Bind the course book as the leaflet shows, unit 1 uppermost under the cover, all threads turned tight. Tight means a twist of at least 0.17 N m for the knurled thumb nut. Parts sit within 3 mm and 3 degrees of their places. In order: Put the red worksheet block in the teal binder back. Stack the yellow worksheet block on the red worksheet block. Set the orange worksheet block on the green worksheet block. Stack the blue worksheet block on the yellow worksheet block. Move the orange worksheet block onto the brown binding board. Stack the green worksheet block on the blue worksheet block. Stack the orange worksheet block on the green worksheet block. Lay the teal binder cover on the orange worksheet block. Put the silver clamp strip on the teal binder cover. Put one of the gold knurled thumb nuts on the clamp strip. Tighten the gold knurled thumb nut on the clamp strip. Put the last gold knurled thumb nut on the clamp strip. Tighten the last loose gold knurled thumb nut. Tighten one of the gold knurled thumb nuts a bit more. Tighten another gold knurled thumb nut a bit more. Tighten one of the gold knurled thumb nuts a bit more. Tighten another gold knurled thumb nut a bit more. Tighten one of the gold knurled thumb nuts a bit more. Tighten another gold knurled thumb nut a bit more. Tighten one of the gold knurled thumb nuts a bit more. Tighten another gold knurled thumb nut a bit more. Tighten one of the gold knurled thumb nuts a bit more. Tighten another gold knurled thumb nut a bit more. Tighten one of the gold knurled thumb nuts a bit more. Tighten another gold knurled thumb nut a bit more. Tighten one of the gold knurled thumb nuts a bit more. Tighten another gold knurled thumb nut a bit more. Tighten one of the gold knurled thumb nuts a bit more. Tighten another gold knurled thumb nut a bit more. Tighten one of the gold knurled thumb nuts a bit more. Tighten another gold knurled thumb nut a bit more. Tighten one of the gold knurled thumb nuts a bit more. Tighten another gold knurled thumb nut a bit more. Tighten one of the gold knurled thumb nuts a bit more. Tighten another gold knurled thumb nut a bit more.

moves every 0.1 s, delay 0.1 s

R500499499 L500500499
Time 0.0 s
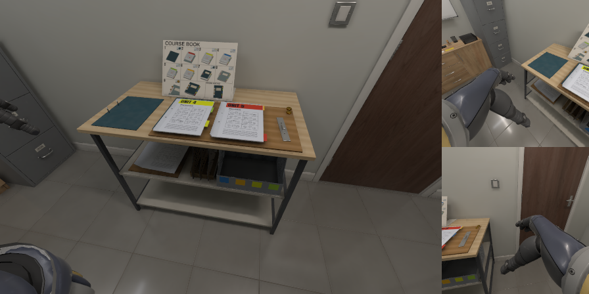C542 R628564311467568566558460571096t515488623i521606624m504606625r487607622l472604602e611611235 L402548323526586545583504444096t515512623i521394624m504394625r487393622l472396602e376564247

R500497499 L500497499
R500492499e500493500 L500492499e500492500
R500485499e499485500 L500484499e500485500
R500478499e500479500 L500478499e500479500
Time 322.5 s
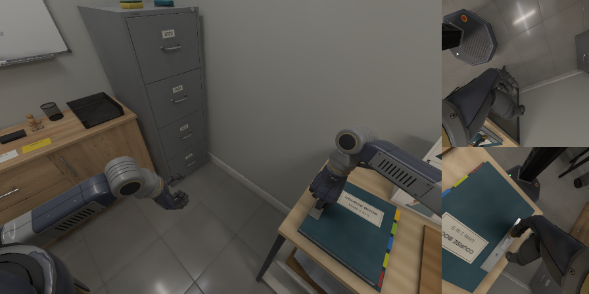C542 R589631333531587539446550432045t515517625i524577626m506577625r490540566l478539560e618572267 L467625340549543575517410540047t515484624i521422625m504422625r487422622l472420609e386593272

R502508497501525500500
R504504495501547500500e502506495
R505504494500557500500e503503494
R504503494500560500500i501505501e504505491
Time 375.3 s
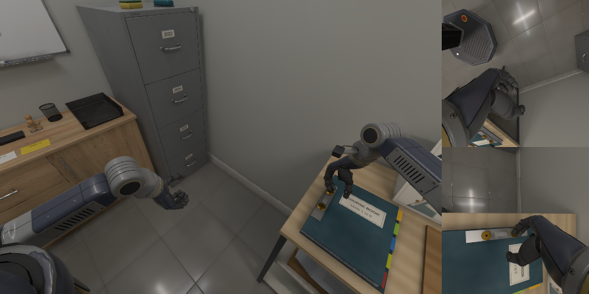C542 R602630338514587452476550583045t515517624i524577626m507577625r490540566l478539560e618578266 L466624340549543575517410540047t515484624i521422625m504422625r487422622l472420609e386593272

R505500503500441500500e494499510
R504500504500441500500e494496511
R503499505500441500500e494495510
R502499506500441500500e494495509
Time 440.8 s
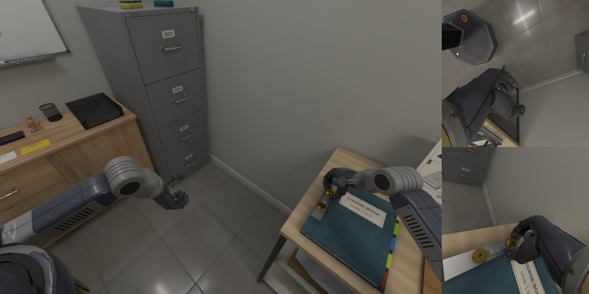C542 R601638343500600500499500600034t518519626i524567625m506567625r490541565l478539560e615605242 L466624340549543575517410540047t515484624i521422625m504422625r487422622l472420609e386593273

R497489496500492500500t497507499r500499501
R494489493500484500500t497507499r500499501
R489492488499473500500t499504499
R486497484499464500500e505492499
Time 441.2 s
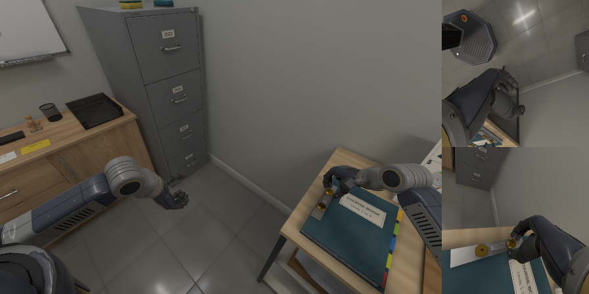C542 R599634341500600500482500598027t515525625i524567625m506567625r490540566l478539560e616603242 L467624340549543575517410540047t515484624i521422625m504422625r487422622l472420609e386593273

R485499482500459500500e504492502
R484499482500458500500e502493508
R483499482500458501500e501493514
R483500483500460501500e501493517
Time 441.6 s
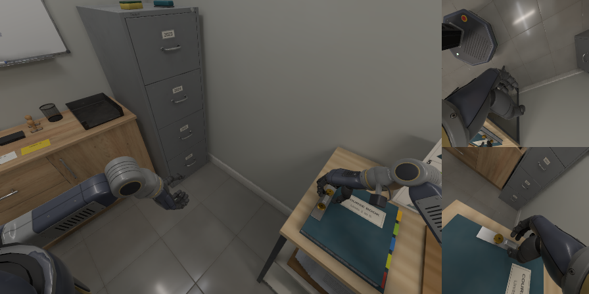C542 R591634333501600500423500564025t515527624i524567625m506566625r490540566l478539560e618600244 L467625340549543575517410540047t515484624i521422625m504422625r487422622l472420609e386593273

R487500486500468500500e500493516
R491499490499477500500e499494513
R495499494499488501500e499496509
hold
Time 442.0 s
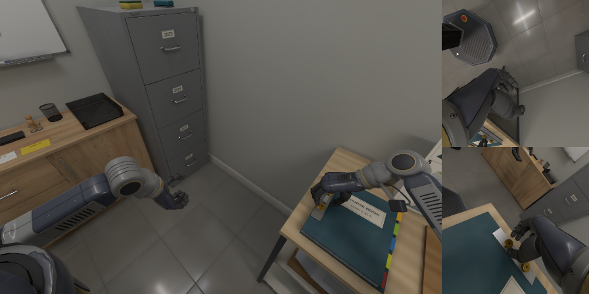C542 R587634329500600500406500533025t515527624i524567625m506566625r490540566l478539560e618598249 L467625340549543575517410540047t515484624i521422625m504422625r487422622l472420609e386593272

R500500499500500500500
hold
R500500499500499500500
R500504499500495500500
R500508499500491500500
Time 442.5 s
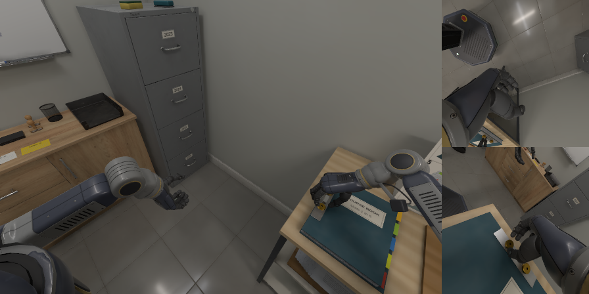C542 R587634329500600500405500531025t515527624i524567625m506566625r490540566l478539560e618598249 L467625340549543575517410540047t515484624i521422625m504422625r487422622l472420609e386593272

R500510499500492500500
R500508499
R499504499
hold
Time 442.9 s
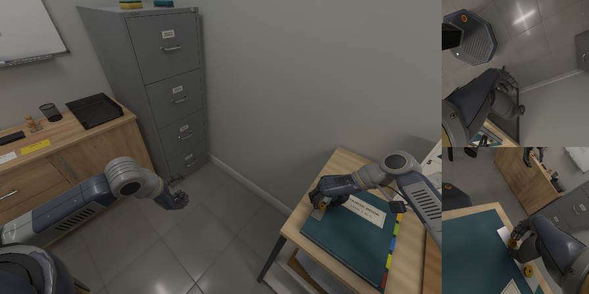C542 R587638328500600500403500523025t515527624i524567625m506566625r490540566l478539560e617598251 L467625340549543575517410540047t515484624i521422625m504422625r487422622l472420609e386593272

hold
Rt500504500i500496500m500496500
Ri500495500m500495500
Rt500504500i500495500m500495500
Rt500499500i500495500m500500499
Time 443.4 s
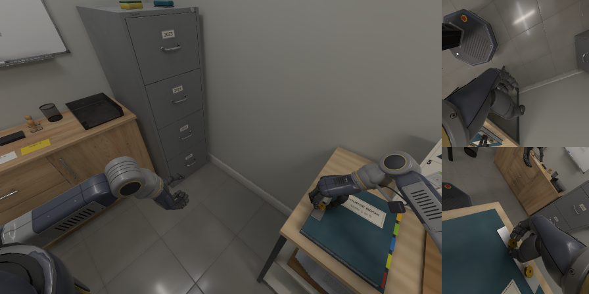C542 R587638329500600500403500523020t515529625i524563626m506564626r490540566l478539560e617598251 L467625340549543575517410540047t515484624i521422625m504422625r487422622l472420609e386593272

Rt500507498i500497499m500496498
Rt502521493i499491497m500490496r500500497l501500498
Rt502527490i498489496m499487495
Ri498489496r500500497l501500497
Ri498488496m500487495r500500497
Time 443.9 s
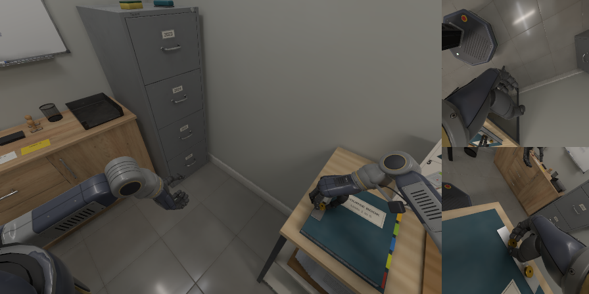C542 R587638329500600500403500523016t516531624i524562625m506563625r490540564l479539558e617598251 L466625340549543575517410540047t515484624i521422625m504422625r487422622l472420609e386593272

Rl501500497
Rr500500497
hold
Rm499487494r500501497l500500498
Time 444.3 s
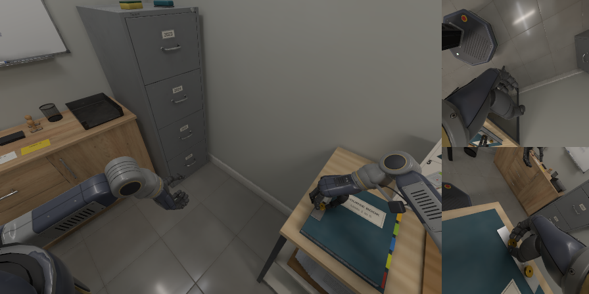C542 R587638329500600500403500523016t516531624i525561625m507563626r490540560l479539555e617598251 L467625340549543575517410540047t515484624i521422625m504422625r487422622l472420609e386593272

hold
R500500499500503500500t502523492i497489496r500501497l500500498
R500501499500518500500
R500501499500535500500e500514470
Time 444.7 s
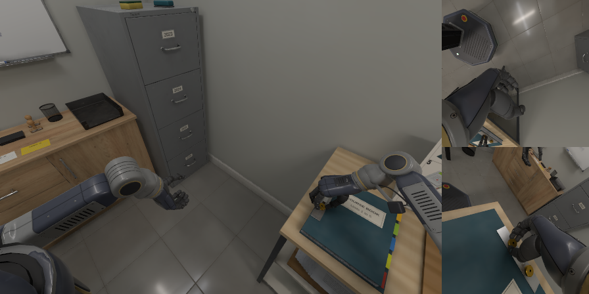C542 R587638328500600500406500534016t515531624i524562625m506563625r490541557l479539552e617600248 L467625340549543575517410540047t515484624i521422625m504422625r487422622l472420609e386593272

R500501499500543500500t503525491i498488496r500501499l500501499
R500501499501545500500t506528489i498487495m499485493
R501501500501546500500t510530487i497487495m499483492r499502499
R501501500500543500500t513531487i497487495m499481492l500501499e493513481
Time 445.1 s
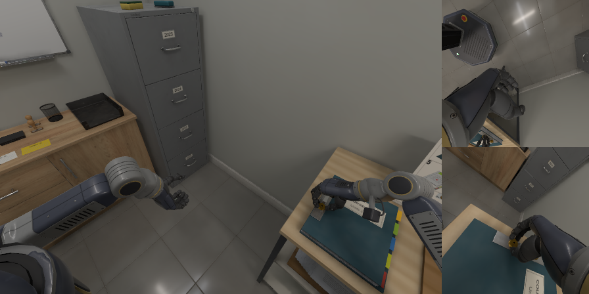C542 R587638329500600500439500579014t508532623i524559624m507564625r490542556l478540551e616606238 L467625340550543575517410540047t515484624i521422625m504422625r487422622l472420609e386593273

R502500500500527500500t514531487m499481491
Rt515530488l500501500
R502504499500502500500t508524490m497483493
Rt507522491m497485494
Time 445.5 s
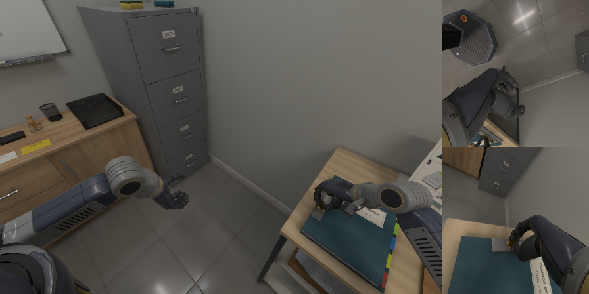C542 R587637329500600500467500595006t511538622i524556624m508562625r490543556l478541551e614609233 L467625340550543575517410540047t515484624i521422625m504422625r487422622l472420609e386593273

Rt507520492i498491497
Rt506513495i499496498m499490495r500499502l500499501
Rt505500500i500504500m500499498r500499504l501498505
Rt505490502i501510501m500505500r501497507
R502505499t505488503i501511502r500498507l501499506
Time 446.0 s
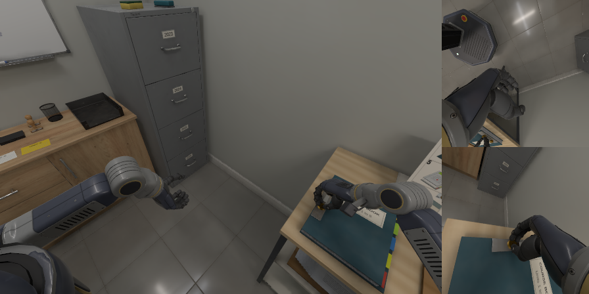C542 R587637329500600501468499595007t511538622i524558623m506562625r490542559l478540554e614609233 L467625340550543575517410540047t515484624i521422625m504422625r487422622l472420609e386593273

Rt505486503i500509502m500505501r500499505
Rt504484503i499503500m500502500r500500502l500499502
Rt505483503i499500500r500500502l500500501
R500504497t505482504i500499500l500500501
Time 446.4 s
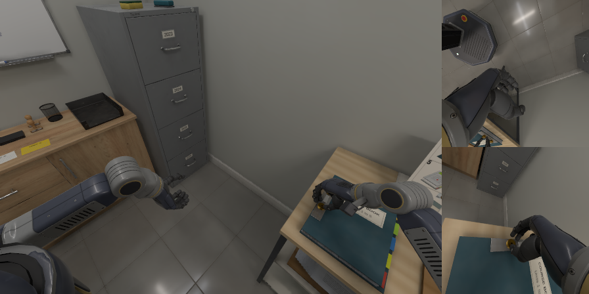C542 R587637329500600501468499595017t513535622i524568625m506567625r490540565l478539559e614609232 L467625340549543575517410540047t515484624i521422625m504422625r487422622l472420609e386593273

R500501496t505481504
R501495499499498500500t502490502
R508490507499492500500t498504499
R515490515500485500500t497509499
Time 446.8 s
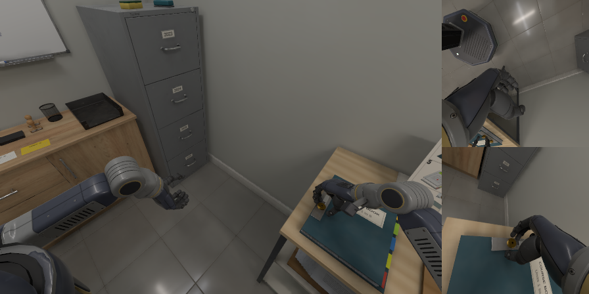C542 R587636329500600500467500594035t518517626i524567625m506567625r490540566l478539559e614608233 L466624340549543575517410540047t515484624i521422625m504422625r487422622l472420609e386593273

R522494523500477500500
R527497528500473500500
R523498525501476500500
R516498517501482500500
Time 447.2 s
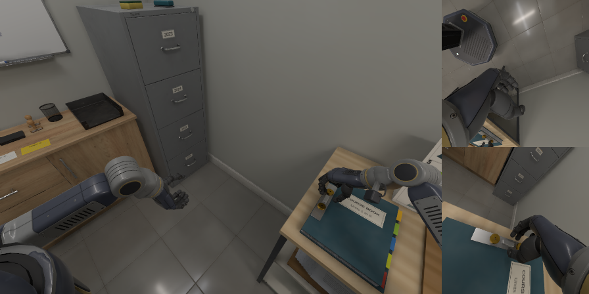C542 R597634340500600499436501577026t515526625i524567625m506567625r490540566l478539559e618598249 L466624340549543575517410540047t515484624i521422625m504422625r487422622l472420609e386593273

R508499507501491500500
hold
R500500499
hold
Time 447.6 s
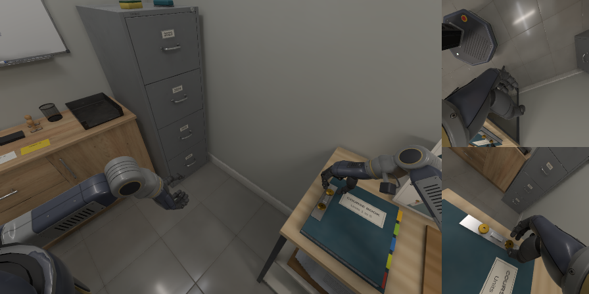C542 R601634343500600500427500569026t515526625i524567625m506567625r490540566l478539559e617596252 L466624340549543575517410540047t515484624i521422625m504422625r487422622l472420609e386593272

R500501499500499499500
R500504499500494500500
R500508499500490500500
R500509499500493500500e499497506
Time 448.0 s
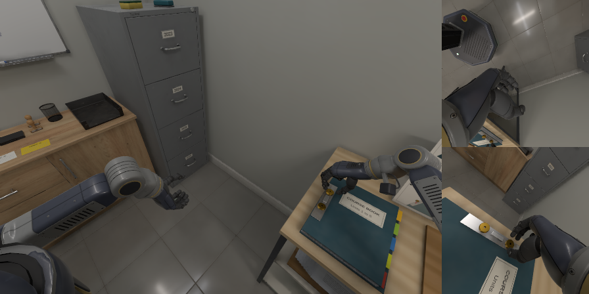C542 R601635343500600500425500566026t515526625i524567625m506567625r490540566l478539559e617596253 L467624340549543575517410540047t515484624i521422625m504422625r487422622l472420609e386593273

R500508499500497500500
R500504499
hold
hold
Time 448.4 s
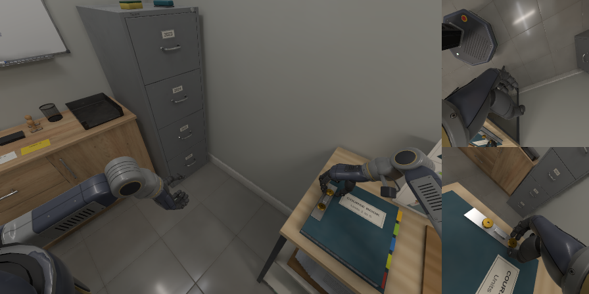C542 R601638343500600500420500560026t515526625i524567625m506567625r490540566l478539559e617596254 L466625340549543575517410540047t515484624i521422625m504422625r487422622l472420609e386593272

Rt500505500i500496500m500496500
Ri500495500
Rt500505500i500495500m500496500
Rt500502500i500499500m500499500
Rt501515496i499493498m500494498r500500498l501500499
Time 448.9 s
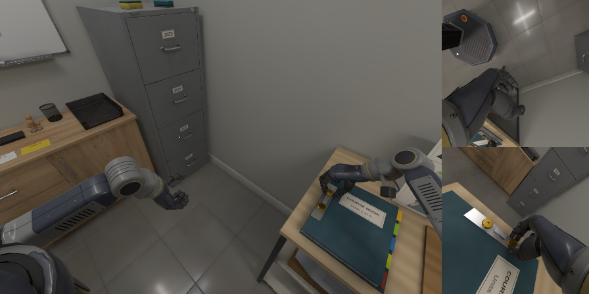C542 R601638343500600500420500561020t515529625i524564626m506564625r490540566l478539559e617596254 L467625340549543575517410540047t515484624i521422625m504422625r487422622l472420609e386593272

Rt503528489i498487495m499488494r500500497l501500497
Rt504536483i497483493m499484492r500500497
Rt502527489i497487495m499487494r500500497l501500497
Rt501523491i498489496m500488495r500500497
Rt502527489i498487495m500487494r500500497l501501498
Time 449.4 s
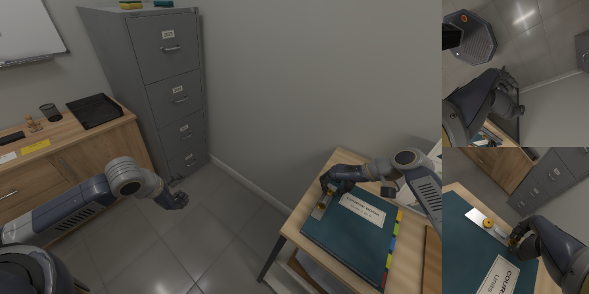C542 R601638343500600500420500561016t516532624i524562625m506564625r490540563l479539556e617596254 L466625340549543575517410540047t515484624i521422625m504422625r487422622l472420609e386593273

Rt502530487i497485495m500485494r500500497l500500498
Rt501523491i497489497m500489496l500500498
R500499500500503500500t502526489i497488496m500487495r500501497l500500498
R500500500500517500500t502529487i498486494m500486493l500501498
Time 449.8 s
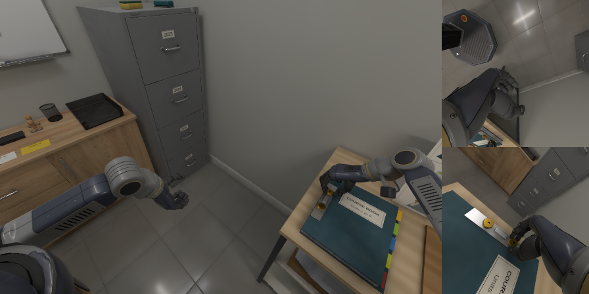C542 R601638343500600500421500562016t516532624i524563625m506564625r490540559l479540553e617596254 L466625340549543575517410540047t515484624i521422625m504422625r487422622l472420609e386593273

R500500499500532500500t502531486i498484494m499484493
R500500499500539500500t503531486m499485493r500501499l500501499
R500500499501540500500t506531486m499484493l500501499e501509479
R500500500501540499500r500501499
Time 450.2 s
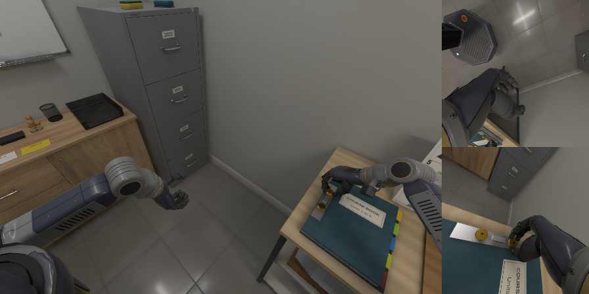C542 R601638343500600499457501590014t509533623i525560625m506564625r490541557l478541552e617601247 L467625340549543575517410540047t515484624i521422625m504422625r487422622l472420609e386593273

R501501500500538500500t512529488i496488495m499483492r499501499l500501499
R501504499500524501500t509523490i497489496m499485494r499501499
hold
R502504499499502500500t511521492i498491497m498486494r500501500
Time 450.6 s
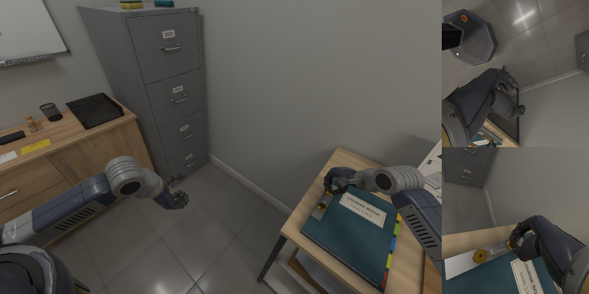C542 R600637343500600501498499600005t506540621i524556624m507562625r490542556l478542551e617603242 L467624340550543575517410540047t515484624i521422625m504422625r487422622l472420609e386593273

Rt511519493i498493497m498488495
Rt510516494i498495498m499489495
Rt510515495m500490496
Rt510509497i499499499m500494497r500500502l500499501
Rt509497501i500505501m500500499r500498506l501498506
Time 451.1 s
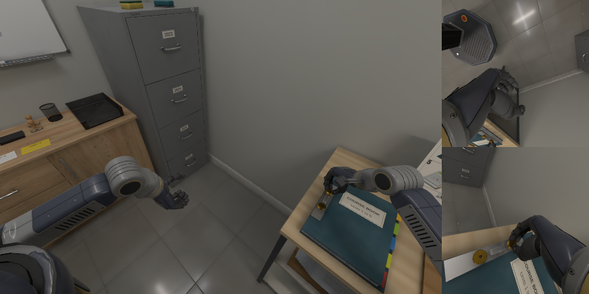C542 R600637344500600501499499600005t507539621i524556624m506562625r490543557l478542551e616603242 L467624340550543575517410540047t515484624i521422625m504422625r487422622l472420609e386593273

R502505498t508489503i501510502m500504500r500498505l500499506
Rt508487503i500510502m500506501r500498507l501498507
Rt508485503i500508501
Rt508484503i499503500
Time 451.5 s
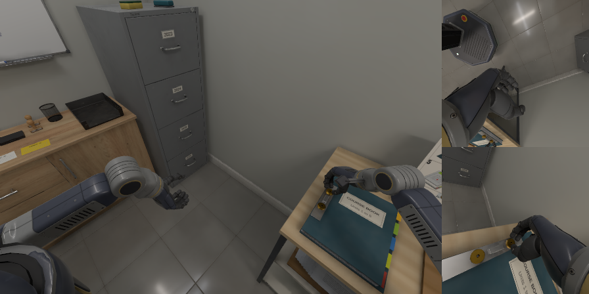C542 R601637344500600501499499600016t511536622i524567626m506567625r490540565l479539559e616603242 L467624340549543575517410540047t515484624i521422625m504422625r487422622l472420609e386593273

Rt508483504i499500500l500500501
R500501498t502493502i500499500r500500501
R500494498t498502500
R498490498500497500500t497506499
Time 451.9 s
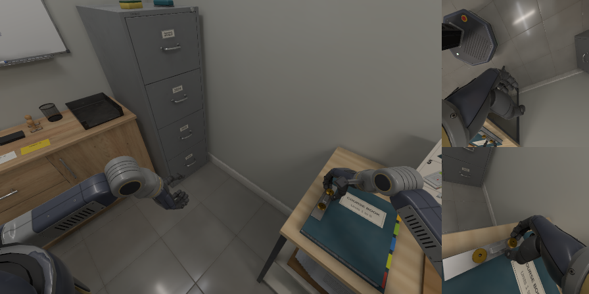C542 R601638343500600500499500600032t518520625i524567626m506567625r490540566l479539560e616604242 L466624340549543575517410540047t515484624i521422625m504422625r487422622l472420609e386593273

R494489494500486500500
R489490488500475500500
R485494483499464500500
R481498480499457500500t499501500
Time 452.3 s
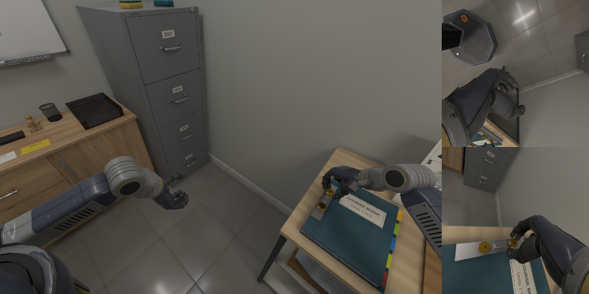C542 R596634338500600500465501594026t516526624i524567626m506567625r490540566l479539560e618601241 L467624340549543575517410540047t515484624i521422625m504422625r487422622l472420609e386593273

R480499479500454500500e503493507
R480500479500454500500e502492512
R483500483500462501500e501493514
R488499488500473501500
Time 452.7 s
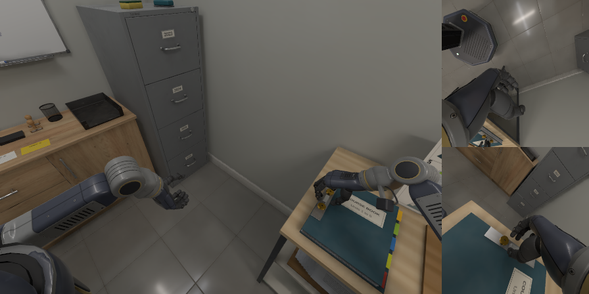C542 R588634330501600500416500554025t515527624i524567626m506567625r490540566l479539560e619598245 L467624340549543575517410540047t515484624i521422625m504422625r487422622l472420609e386593273

R494500493499486500500
hold
hold
R500499498500500501500
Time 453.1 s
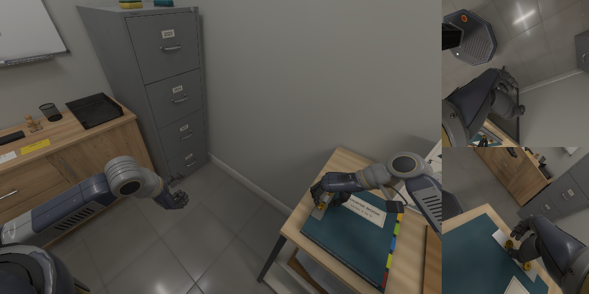C542 R587634329501600500410501543025t515527624i524567626m506567625r490540566l479539560e619597246 L467624340549543575517410540047t515484624i521422625m504422625r487422622l472420609e386593273

hold
R500500499500500500500
hold
R499504499500495500500
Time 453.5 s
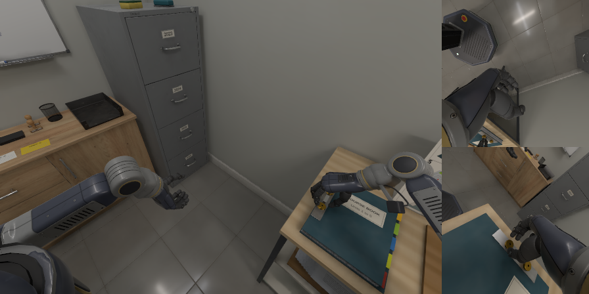C542 R587634329500600500409500542025t515527624i524567626m506567625r490540566l479539560e618598246 L467624340549543575517410540047t515484624i521422625m504422625r487422622l472420609e386593273

R500508499500490500500
R500510499500492500500
R500508499
R500505499
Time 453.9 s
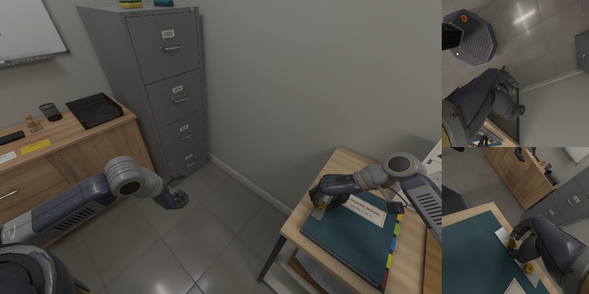C542 R587637329500600500406500533025t515527624i524567626m506567625r490540566l479539560e617598248 L467624340549543575517410540047t515484624i521422625m504422625r487422622l472420609e386593273

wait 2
R499499499
Rt500504500i500495500m500496500
Rt500505500i500494500m500495500
Rt500505500i500494500m500495500
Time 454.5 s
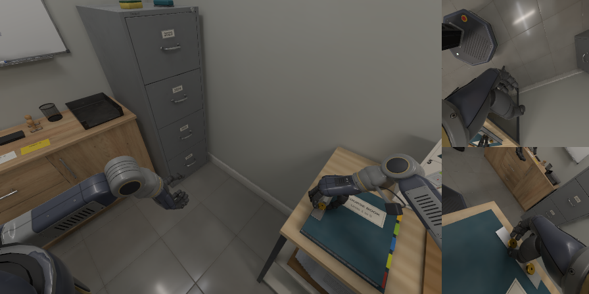C542 R587638329500600500406500533022t515528625i524565626m506565625r490540566l479539560e617599248 L467624340549543575517410540047t515484624i521422625m504422625r487422622l472420609e386593273

Rt500499500i500494500m500495500
Rt501514496i499493498m500494497r500500499l500500499
Rt503527490i497488495m500488494r500500497l501500497
Rt504535485i497485493m499486492
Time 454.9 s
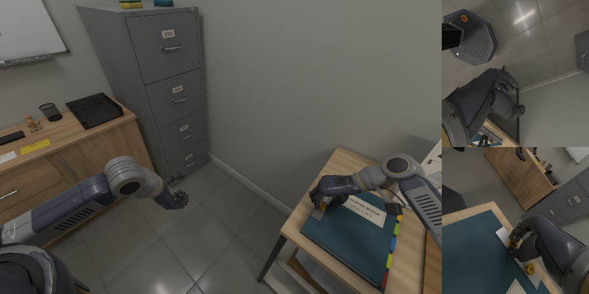C542 R587638329500600500406500533017t514530624i524561626m506562625r490540565l479539559e617599248 L467624340549543575517410540047t515484624i521422625m504422625r487422622l472420609e386593273

Rt504532486i497486494m499486493r500500497l501501497
Rt505533486i497484494m499485493r500500497l501501497
Rm500484493r500500497
Rr500500497l500500498
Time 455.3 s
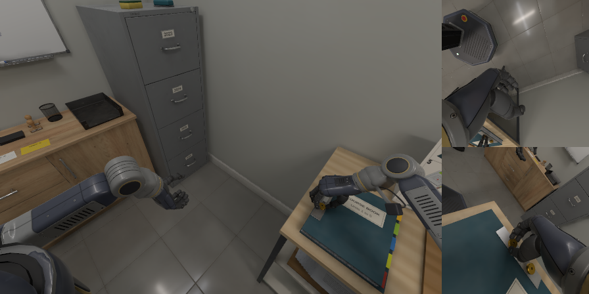C542 R587638329500600500406500533015t514531624i524561625m506562625r490540561l479540555e617599248 L466624340549543575517410540047t515484624i521422625m504422625r487422622l472420609e386593273

Rt505531487m499485493r500501497l500500498
R500499499500503500500t505530488i497485495l500500498
R500499499500516500500t505529489i497486495m499486494r500501498l500501498
R499500500500531500500t505528489m500487494r500501498e500510474
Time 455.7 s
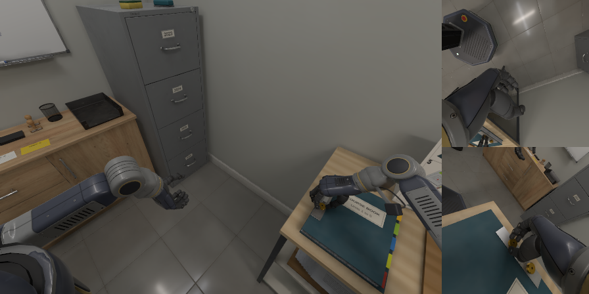C542 R587638328500600499410500543015t513531624i524561626m505562625r490541558l479540553e617600246 L467624340549543575517410540047t515484624i521422625m504422625r487422622l472420609e386593273

R500500499501539500500t506527490l500501499
R500500500501541500500t508526490i498487495r499501499l500501499
R501500501500541499500t508525491i498489496r499501499
R501500501500538500500t510525491
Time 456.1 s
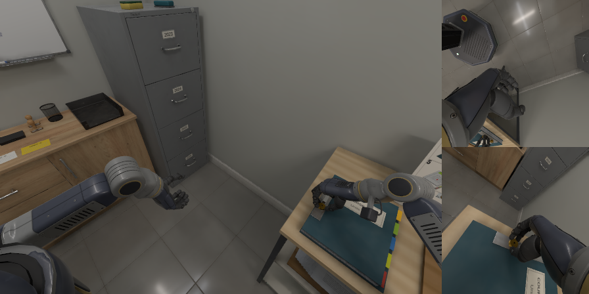C541 R587638329500600500443500582014t510532624i525559625m505563625r490542557l478541551e616604237 L467624340549543575517410540047t515484624i521422625m504422625r487422622l472420609e386593273

R501500500501524500500
hold
Rt514523492r500501500
Rt506514495i498493497m501491496
